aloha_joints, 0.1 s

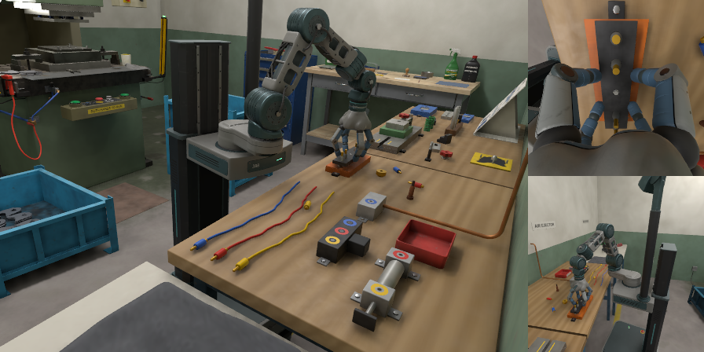R joints 9 -84 19 112 0 49 108, 314 322 52, 0 0 -100, 85 -53 0, 69, tips 0 -44 156, 44 0 157, 0 44 157, -44 0 157. Torso joints 576. Base. Camera 1023 -812 492, -66 65 -39, 68 73 5
[0.156, -1.470, 0.327, 1.957, -0.006, 0.856, 1.883, 0.43, 0.000, -0.044, 0.156, 0.044, 0.000, 0.157, 0.000, 0.044, 0.157, -0.044, 0.000, 0.157, 0.576, 0.000, 0.000, 0.000]

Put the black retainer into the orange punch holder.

[0.155, -1.470, 0.328, 1.957, -0.006, 0.854, 1.883, 0.34, 0.000, -0.019, 0.148, 0.009, 0.000, 0.142, -0.002, 0.007, 0.141, -0.007, -0.001, 0.141, 0.576, 0.000, 0.000, 0.000]
